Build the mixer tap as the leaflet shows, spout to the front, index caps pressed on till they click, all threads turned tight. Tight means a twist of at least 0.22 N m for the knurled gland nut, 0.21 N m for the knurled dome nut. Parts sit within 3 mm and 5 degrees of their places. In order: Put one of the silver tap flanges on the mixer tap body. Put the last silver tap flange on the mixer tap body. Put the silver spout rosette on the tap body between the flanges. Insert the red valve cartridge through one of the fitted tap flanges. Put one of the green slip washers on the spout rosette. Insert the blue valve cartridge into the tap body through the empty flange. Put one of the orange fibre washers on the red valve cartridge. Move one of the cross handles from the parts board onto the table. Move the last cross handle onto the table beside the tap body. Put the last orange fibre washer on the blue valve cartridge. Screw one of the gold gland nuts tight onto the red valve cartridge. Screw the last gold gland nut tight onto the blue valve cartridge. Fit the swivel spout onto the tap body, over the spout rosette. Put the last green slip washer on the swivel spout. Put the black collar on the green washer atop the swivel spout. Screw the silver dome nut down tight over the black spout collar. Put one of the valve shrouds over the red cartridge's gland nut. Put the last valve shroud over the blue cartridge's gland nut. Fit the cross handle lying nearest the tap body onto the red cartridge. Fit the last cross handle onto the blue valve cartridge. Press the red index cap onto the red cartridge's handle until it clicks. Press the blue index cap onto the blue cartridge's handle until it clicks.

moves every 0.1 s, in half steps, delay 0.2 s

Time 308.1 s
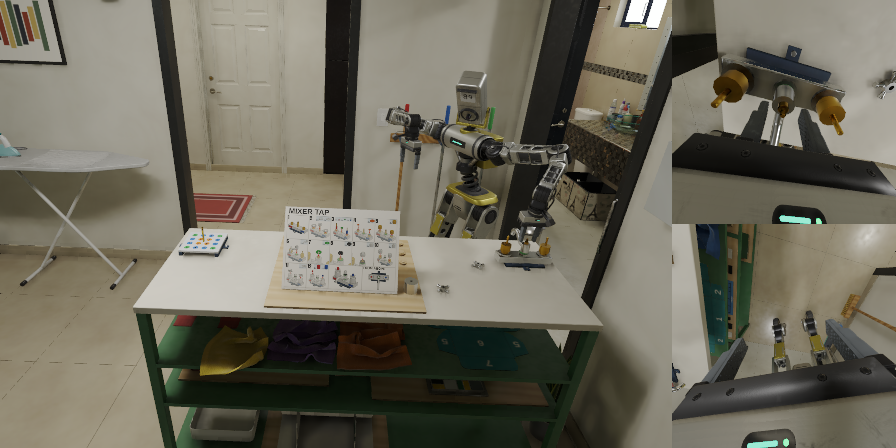C526 R596670763500600500458500591110e583626833 L702703642500599512400500497043e741630693

L479490485484482499500
L487500492492490499500
hold
hold
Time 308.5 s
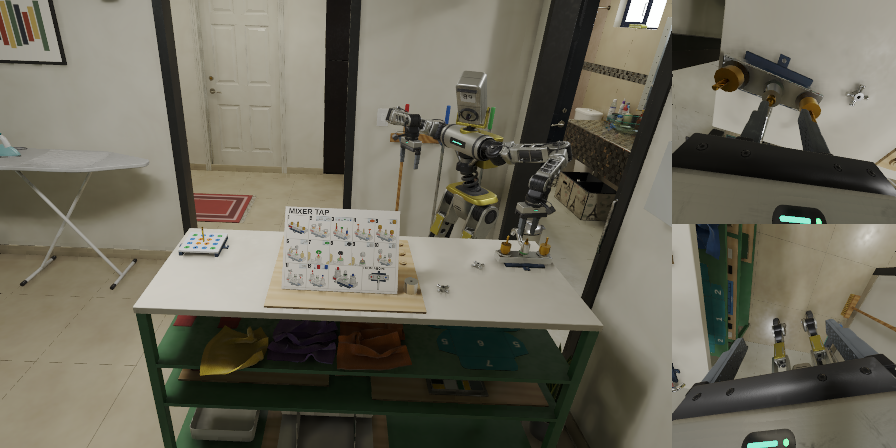C526 R596670763500600500458500591110e583626833 L697698638500600500401500483043e741629694

hold
B503500496
B511500486
B521499471
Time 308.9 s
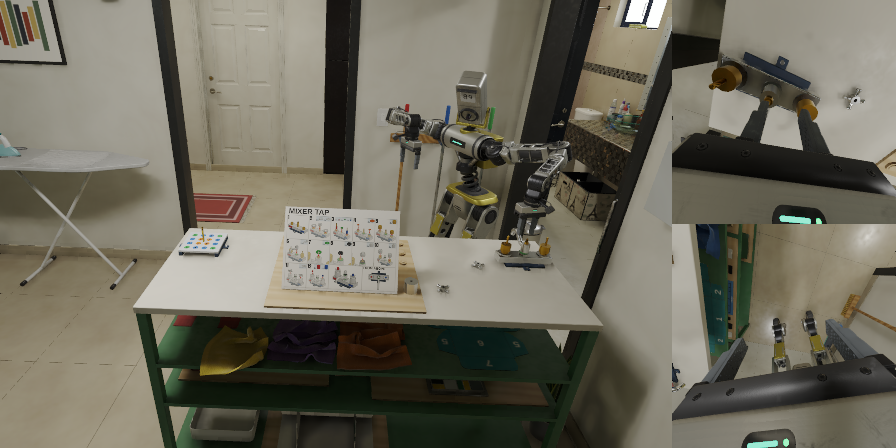C526 R595670763500600500458500591110e583626834 L696698638500600500401500484043e740629694

L494500499500500500500 B532499456
R494502502 L493500500 B540498444
B547497436
B550497431
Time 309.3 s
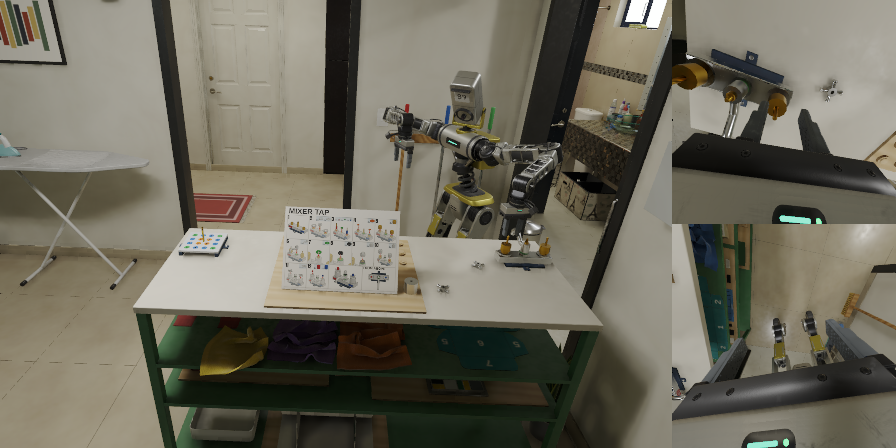C526 R582670769500600500467500595110e575626842 L670698634500600500400500494043e714629683

B551497429
L498500501 B550497430
B547497435
L500498500 B540497444
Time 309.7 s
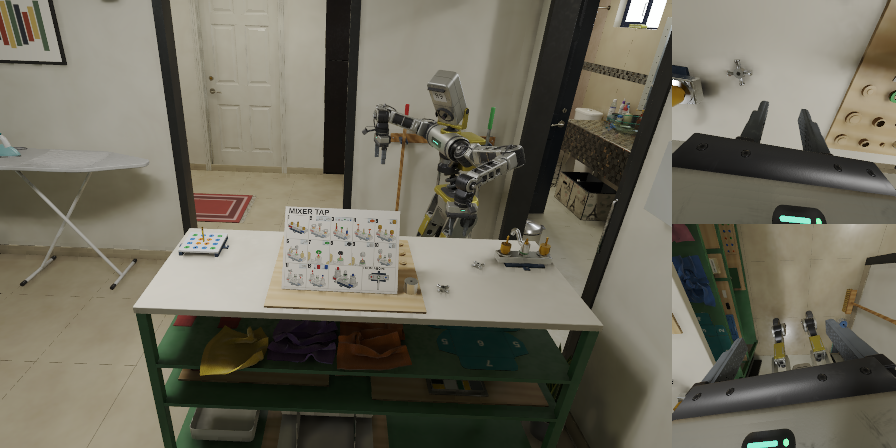C526 R552670787500600500491500600110e564626857 L605698635500600500402500517043e666629673

B531498456
L506498498 B522499469
L506500498 B511500484
R502500496 L506500498
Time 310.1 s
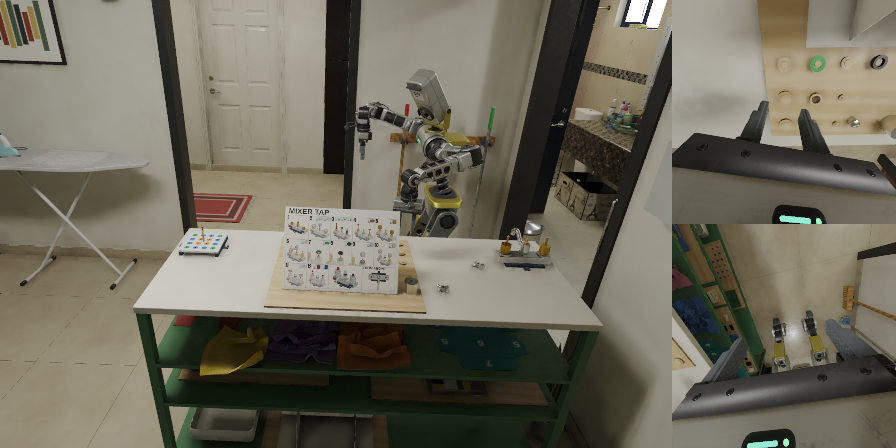C526 R536670801500600500505500600110e558626869 L568698643500600500405500531043e633629672

R505498496
hold
hold
hold
